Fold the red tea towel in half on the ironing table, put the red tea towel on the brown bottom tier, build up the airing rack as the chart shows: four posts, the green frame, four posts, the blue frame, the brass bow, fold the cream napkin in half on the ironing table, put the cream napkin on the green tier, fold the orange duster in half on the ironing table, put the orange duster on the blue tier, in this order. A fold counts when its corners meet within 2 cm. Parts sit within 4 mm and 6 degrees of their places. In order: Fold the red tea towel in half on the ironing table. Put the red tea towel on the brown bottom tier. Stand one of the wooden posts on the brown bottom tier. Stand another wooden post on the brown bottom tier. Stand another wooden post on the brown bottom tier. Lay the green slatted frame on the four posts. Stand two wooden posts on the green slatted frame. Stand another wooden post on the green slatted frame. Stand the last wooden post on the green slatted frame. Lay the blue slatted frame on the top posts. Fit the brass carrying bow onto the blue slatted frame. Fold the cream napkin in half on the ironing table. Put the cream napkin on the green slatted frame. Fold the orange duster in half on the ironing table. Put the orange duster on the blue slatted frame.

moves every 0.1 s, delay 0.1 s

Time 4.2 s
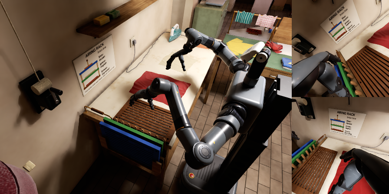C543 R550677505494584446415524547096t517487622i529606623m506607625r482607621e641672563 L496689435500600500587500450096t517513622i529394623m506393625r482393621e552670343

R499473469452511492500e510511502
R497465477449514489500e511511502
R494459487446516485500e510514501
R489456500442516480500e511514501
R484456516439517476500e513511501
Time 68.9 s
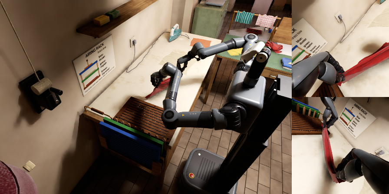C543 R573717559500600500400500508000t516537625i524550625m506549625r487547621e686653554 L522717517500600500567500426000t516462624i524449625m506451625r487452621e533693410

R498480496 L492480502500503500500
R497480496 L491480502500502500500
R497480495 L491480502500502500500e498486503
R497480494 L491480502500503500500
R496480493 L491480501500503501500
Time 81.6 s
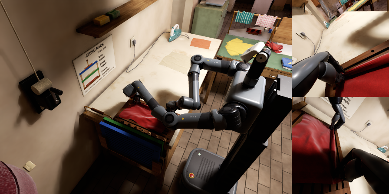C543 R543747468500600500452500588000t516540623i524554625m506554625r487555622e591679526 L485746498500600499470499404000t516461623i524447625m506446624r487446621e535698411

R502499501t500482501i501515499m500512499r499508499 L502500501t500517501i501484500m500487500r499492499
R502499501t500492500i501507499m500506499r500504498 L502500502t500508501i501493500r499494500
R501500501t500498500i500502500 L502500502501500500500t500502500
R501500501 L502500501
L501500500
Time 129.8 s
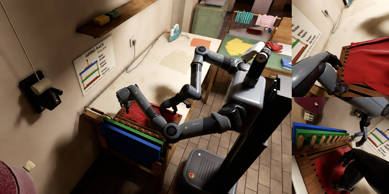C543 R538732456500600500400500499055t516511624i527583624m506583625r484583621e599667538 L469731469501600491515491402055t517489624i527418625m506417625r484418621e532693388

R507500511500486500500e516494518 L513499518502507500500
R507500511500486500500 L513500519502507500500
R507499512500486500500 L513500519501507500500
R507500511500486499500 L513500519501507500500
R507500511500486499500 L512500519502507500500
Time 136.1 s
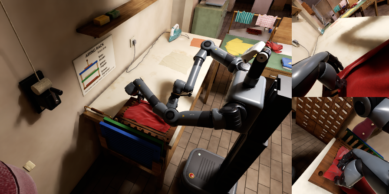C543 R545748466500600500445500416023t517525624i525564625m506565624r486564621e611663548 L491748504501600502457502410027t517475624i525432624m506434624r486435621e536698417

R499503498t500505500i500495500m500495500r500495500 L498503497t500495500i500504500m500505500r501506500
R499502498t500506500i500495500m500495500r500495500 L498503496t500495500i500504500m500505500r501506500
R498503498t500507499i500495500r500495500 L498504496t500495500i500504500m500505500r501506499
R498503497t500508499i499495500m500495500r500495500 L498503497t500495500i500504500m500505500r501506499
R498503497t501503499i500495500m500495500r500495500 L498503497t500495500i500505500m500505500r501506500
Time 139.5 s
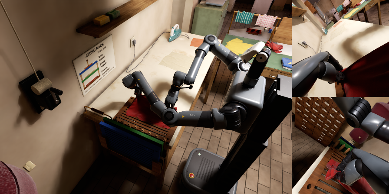C543 R543726462500600500445499417000t516535623i524548624m506549624r487548621e612651546 L488726498500600500461500408000t517459624i524445626m506448627r487453621e533691411

R500478503501501499500 L498478501500496500500
R501478503 L498478500500496500500
R500478503500501500500 L498478500500496500500
R500478504500501500500 L498478501500496500500
R501478504500502500500e508489501 L499478501500495500500
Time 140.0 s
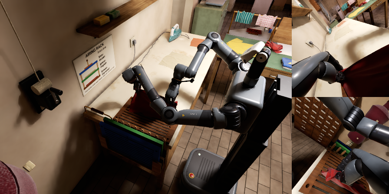C543 R543713464500600500444500417000t516535623i524548624m506549624r487548621e616646548 L487713499500600500469500405000t517459624i524445626m506448627r487453621e531686411

R502479506e509489501 L500479502500495500500
R502479507500501500500 L500479504500495500500
R503480510500501500500 L501480505500494500500
R504482512500501500500 L502482508500494500500
R505484513500502499500 L502483509500495500500e500489503
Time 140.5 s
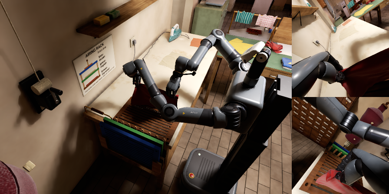C543 R544702467500600500442500419000t516535623i524548624m506549624r487548621e621643549 L487703500500600500478500402000t517459624i524445626m506448627r487453621e531682411

R505486511 L503486509500495500500
R505489509500501500500 L503488506500496500500
R503492507 L502492505500497500500
R502495505 L501495503
hold
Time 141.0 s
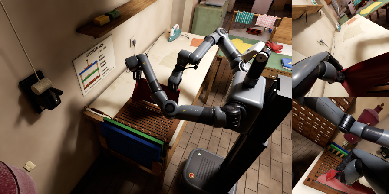C543 R546696473500600500440500420000t516535623i524548624m506549624r487548621e627642551 L488696504500600500486500401000t517459624i524445626m506448627r487453621e531678413

hold
R500500499 L500500500
hold
hold
hold
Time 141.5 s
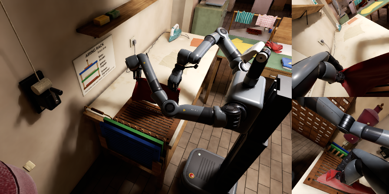C543 R546695473500600500440500420000t516535623i524548624m506549624r487548621e627642552 L488695505500600500487500401000t517459624i524445626m506448627r487453621e531677414

hold
hold
hold
hold
R502500503 L502500504500499500500
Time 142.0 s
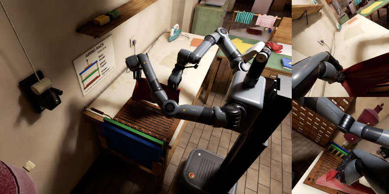C543 R546695473500600500440500420000t516535623i524548624m506549624r487548621e627642551 L488695505500600500487500401000t517459624i524445626m506448627r487453621e531677414

R505500507 L504500508500498500500
R507501511500501500500 L506500512500497501500
R508501514m500491496e514498505 L508501515501497501500
R509501515 L509502515501498500500
R509502515t504529488 L508502515500498500500
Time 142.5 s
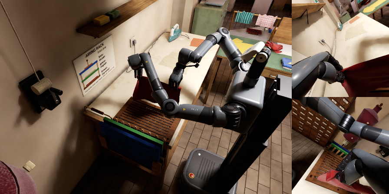C543 R549696478500600500439500421000t516535623i524548624m506549624r487548621e632642553 L491695510499600500490500400000t517459624i524445626m506448627r487453621e532678416

R508504515 L507503515500497500500
R508505514m500491495 L507505514
R507508512 L507509512500499500500
R506511509 L505511509500499500500
R504514506501500500500 L503514506
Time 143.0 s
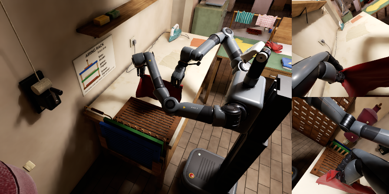C543 R553698486500600500439500421000t516535623i524548624m506549625r487548621e640644557 L495698517500600500494500400000t517459624i524445626m506448627r487453621e533679420

R501516502 L502516503
R499516498 L499516499
R497514494 L496514494
R495510490 L494510489500501500500
R494507486e486498495 L493506486500502500500
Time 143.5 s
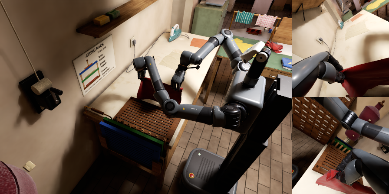C543 R554706486500600501439500421000t516535623i524548624m506549625r487548621e639647558 L495706518500600500494500400000t517459624i524446626m506448627r487453621e533683419

R493505485e485497494 L493505485500503500500
R492503485e485498494 L492504485
R492503485 L492503485500502500500
R492504485 L492503485500502500500
R493505485 L492504485500502500500
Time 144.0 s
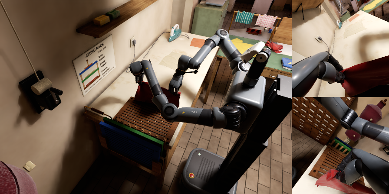C543 R549709479500600501439501421000t516535623i524548624m506549625r487548621e630646555 L491709510500600500490500400000t517459624i524445626m506448627r487453621e532686414

R493506485 L492506486500502500500
R493507486 L493508486500502500500
R493508487 L493509487500502500500
R494510488 L493509488500502500500
R494511488 L494511488500502500500
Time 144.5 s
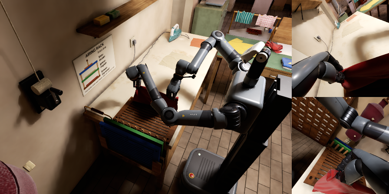C543 R545713470500600501439501421000t516535623i524548624m506549625r487548621e620648551 L486713502500600501486501401000t517459624i524445626m506448627r487453621e531688409

R494511488e488500493 L494512488500502500500
R494512489 L494511489500502500500
R495512489 L495512489
R495512490 L495512489499501500500
R495512490 L494512489500502500500
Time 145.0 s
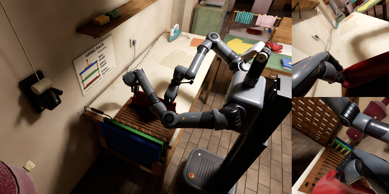C543 R542719464500600501439501421000t516535623i524548624m506549625r487548621e615649547 L483719496500600501483501401000t517459624i524445626m506448627r487453621e532691406

R494512489 L494512489e499501493
R494512489 L494512489
R495512489 L494511489
R495512489 L494512489499501500500
R494512489 L495512489
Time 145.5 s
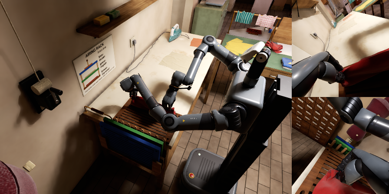C543 R538726459500600501439501421000t516535623i524548624m506549625r487548621e608652543 L480726490500600501481501402000t517459624i524445626m506448627r487453621e532692402

R494511489 L495512489500500500500
R495511489 L494512488
R495512489500501500500 L494512489
R495512489e490505490 L495512489
R494511489 L495511489
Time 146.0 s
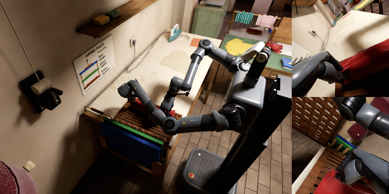C543 R535734452500600501439501421000t516535623i524548624m506549625r487548621e601657537 L476734483500600500481500402000t517459624i524445626m506448627r487453621e532695399

R494511488500501500500 L494511489
R494512488500502500500 L494511488
R494511488 L494511488
R494511488499501501500 L494510488
R494510488 L494510488
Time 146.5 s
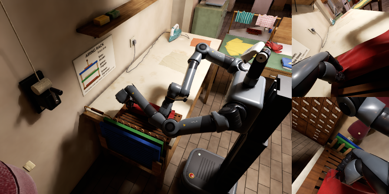C543 R531739446501600501437501422000t516535623i524548624m506549625r487548621e596661533 L473739478500600500481500402000t517459624i524445626m506448627r487453621e533697397

R494510488500502500500 L493510487
R494509488 L493510487
R494508488500502501500 L494508489
R495507490500502501500 L495507490
R497505493 L497504493
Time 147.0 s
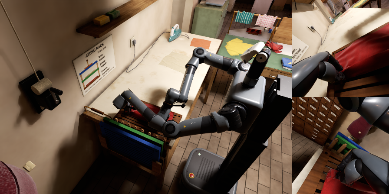C543 R528745440500600501435500424000t516535623i524548624m506549625r487548621e592666527 L469745471500600500481500402000t517459624i524445626m506448627r487453621e533698395

R498503495500501500500 L498503495
R499501497
hold
hold
hold
R500500500498500501500t504526490i499485493m500493496r500501500 L499500500499501500500t504471487i499518493m500511494r500498500
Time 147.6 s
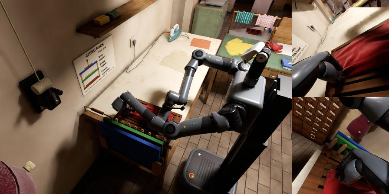C543 R526746437500600501434501425000t516535623i524548624m506549625r487548621e591668525 L468746469500600500481500402000t517459624i524445626m506448627r487453621e533698395

R499500499496500503500t503514495i500497498m500502498r499507500 L499499499497502500500t502487494i499507497m500501497r499493500
R499499498496500503500t501500500i501510501m500512500r499511500 L499499498495502501500t500504498i501494499m500489500r499487500
R500499497496500503500t501494500i501514501m500511499r499514500 L498499498495501501500t500511499i501489500m500491498
R499499497495500504500t501491501i501516501m500513500 L498500497495502501500t500513500i501488500m500489499r499493499
R498499497495500505500t500493501i501509500m500507501r499506500e504513507 L499499497494502501500t500510501i501494500m500494499r499494500
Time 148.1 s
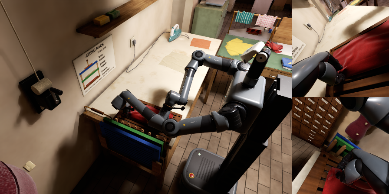C543 R526746436496600495434493425004t517536623i524556625m506558624r486558621e592671528 L468746468499600495479494402005t517462623i525441625m506441626r486442621e532696397

R498500497494500505500i500503499r500503500 L499500497493502502500t500504500i500499499m500497500
R499500497494500505500 L498500497493503502500
R499499497493500506500m500499500 L498499497493503502500t500499500i500501500
R498499497493501506500t500501500 L498499497493502502500
R498500496493501506500 L498499496494503501500
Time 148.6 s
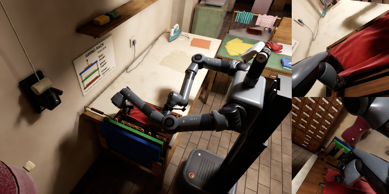C543 R525745434486598484436479426019t517529624i525564624m506565625r486564621e595681532 L466746465495598482474482405019t517471623i525435625m506435625r486436621e532694402

R498499496493500506500 L498499495496503501500
R499500496493499506500 L497499495499502501500
R498500496494500505500 L497499495500502500500
R498500496 L498499495500503500500
R498499496 L498499495500503500500
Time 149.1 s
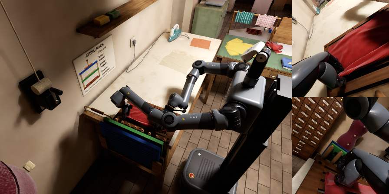C543 R523745431476593472439463430018t517530624i525564624m506564625r486564621e600696534 L465746463493597477470476408018t517470624i525436625m506436625r486436621e532692404

R498499495 L498500494500503500500
R498499495 L498499495500503500500
R498499496 L498499495500502500500
R498500497 L498499497500502500500
R499500499
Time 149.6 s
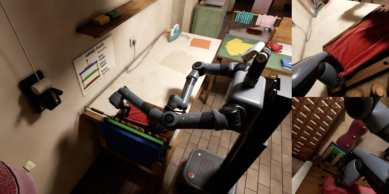C543 R522745429475593472439462431018t517530624i525564624m506564625r486564621e599697532 L463745460491597478465476409018t517470624i525436625m506435625r486436621e531690405

hold
hold
R501499500t500499500 L501499500t500501500r500499500
R501493500t500494500i501506501m500506500r499506500 L501493500t500506500i501494500m500494500r499494500
R501486501t500489500i501511501m500511500r499510500 L500487501t500511500i501489500m500489500r499490500
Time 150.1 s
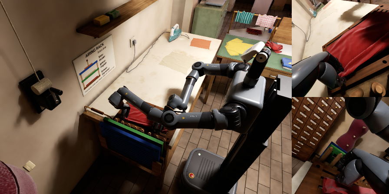C543 R522744429475593472439462431018t517529624i525564624m506564625r486565621e599696532 L463745460491597477465476410019t517471624i525436625m506435625r486435621e531690405

R502478502i501510500r499510500 L501479502r499490500
R503474505e498475508 L501474501500499500500
R504476508502502498500 L501472500501497499500
R506481512504505496500 L501472499503494499500
R509485516505506494500 L501472497505493499500e498492481
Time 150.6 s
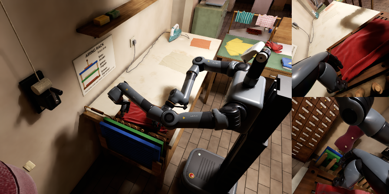C543 R523733432476594474436465431039t517519624i526575625m506575625r485575621e599684536 L464732460492597479467477408040t517481624i526425625m506425625r485425621e530686402

R510488520505506493500 L501474495506492499500
R511491523505506494500 L502478495505492499500
R512492524505506494500 L502483494504493499500
R512494525505505495500 L502485494504493499500
R512495525504504495500 L502487494504494499500
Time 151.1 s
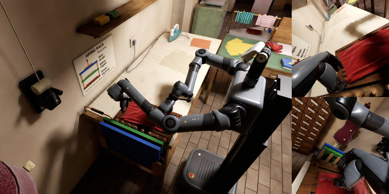C543 R529728443484597484426477437040t517519624i526575625m506575625r485575621e602674542 L464721458496599486479485403040t517481624i526425625m506425625r485425621e530684393

R513496525504504495500 L502489493504495499500
R513496525504504496500 L502490493504495500500
R512498525504504496500e516486513 L503492493503495500500
R512498526503504496500e516484510 L503493493503495499500
R512498526503504496500 L502494492503496499500
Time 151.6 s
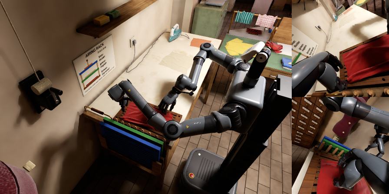C543 R537725458491599492419488442040t517519624i526575625m506575625r485575621e613664550 L466714454498600493491493401040t517481624i526425625m506425625r485425621e531685383

R512499525503503496500 L502496492502496499500
R512499525503503497500 L502497493502496500500
R512499525503503497500 L502498493503496500500
R511500523503503497500 L502498493503497499500
R510500519502502497500 L502498494502497499500
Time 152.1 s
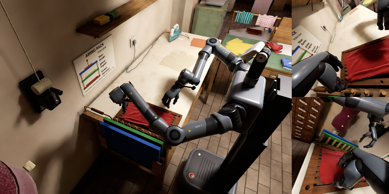C543 R544725472497600498415496447040t517519624i526575625m506575625r485575621e623660556 L467712450499600498498498400040t517481624i526425625m506425625r485425621e533687376

R507500515501501498500 L501500495
R504499510501501499500 L500500497501499500500
R503500505501501499500 L500500499
hold
R500500500
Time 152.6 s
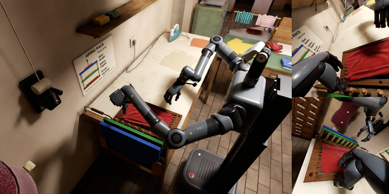C543 R547725478499600499414499449040t517519624i526575625m506575625r485575621e627659557 L467712449500600500501500400040t517481624i526425625m506425625r485425621e534687374

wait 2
Lt500504501i500496501m500498500r500501500
Lt500513501i501488501m500491501r501514494
Lt500523500i502477500m500479501r502527479
Lt500526498i502476499m500473500r502533456
Lt500520497m500478499r501520458
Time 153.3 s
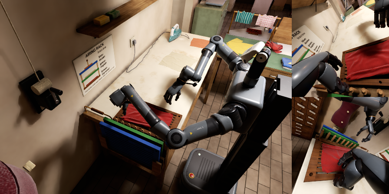C543 R547725478500600500414500449040t517519624i526575625m506575625r485575621e627659557 L467712449500600500501500400062t517493625i527413626m506415626r486439614e534687374

Li501492498r500508471
Li500496499m500495499
Li500497499r500501494
Lr500500496
R501499501 L500500499500499500500t500490502i499508501m500504500
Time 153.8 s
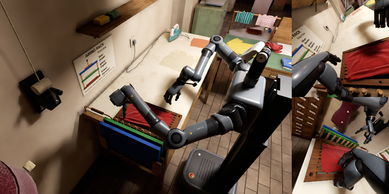C543 R547725478500600500414500449040t517519624i526575625m506575625r485575621e627659557 L467712449500600500501500400096t517513622i529394623m506393625r487460570e534687374

R503495506500501500500 L499500498500496500500t500484502i499512501m500510500
R505491511500502500500 L497501497500493500500t500483501i499510500m500512500
R507488516500503500500 L496502496500490500500t500488500i499507499m500512500
R508486520500503500500e523487505 L495502496500488500500t500490500i499506499m500512500
R509486521500503500500 L495503495500488500500t500488500i499510500m500512500
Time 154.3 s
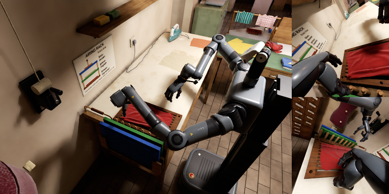C543 R550721484500600499412499452040t517519624i526575625m506575625r485575621e635655559 L466713447500600500513500401070t517494624i528409625m506407625r487460567e535688371

R509487522500503500500 L496504495500488500500t500484500i499510500m500512500
R509487522500504500500 L495504496500488501500i499511500m500512500
R508487522501504500500 L496505496500488501500t500491500i499511500m500512500
R508488523501503499500 L497505497500489500500t500499500i499512500m500512500
R508489524500503499500 L497505497500489500500t500498500i499506500m500505500
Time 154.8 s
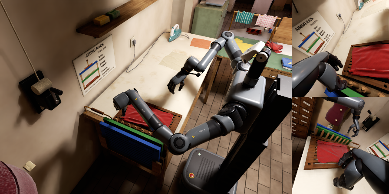C543 R555713496499600500409499458040t517519624i526575625m506575625r485575621e649651561 L463715445500600500536500407035t517477624i526425625m506426625r487460567e537689367

R508490524500503500500 L497504498500488500500t500501500m500501500
R508491523500503500500 L498505498500488500500t500493499i500504499m500502499r500500498
R508491523500504500500 L499506499500488500500t500498500i500502500m500502500r500500499
R508492524500504499500 L499506499500489500500t500496499i500504499m500503499
R508493525500504499500 L500505499500492501500t500501500i500499500m500501500r500500501
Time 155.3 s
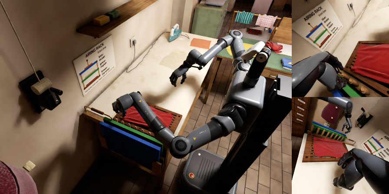C543 R559709508499600500407499463040t517519624i526575625m506575625r485575621e660650560 L462718444501600500554500416026t517474623i525432625m506431624r487460566e538690364

R508493525500505500500 L500506500499494501500i500499500
R508493525500505500500 L500506500500495500500
R507494525500505499500 L500506500500495500500
R507494526500505499500 L500506500500495500500
R507494526501505500500 L500507500500495500500
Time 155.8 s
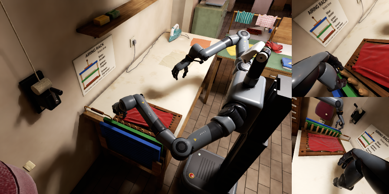C543 R564705523500600499404500473040t517519624i526575625m506575625r485575621e673649558 L462721444500600500565500424026t517474623i525431625m506432624r487460567e539692363

R506495526501505500500 L500508500500495500500
R506495525500505500500 L501508500500495500500
R506495526500505500500 L501507500500495500500
R506496526500505500500 L500507500500496500500
R506496525500504500500 L500508500500496500500
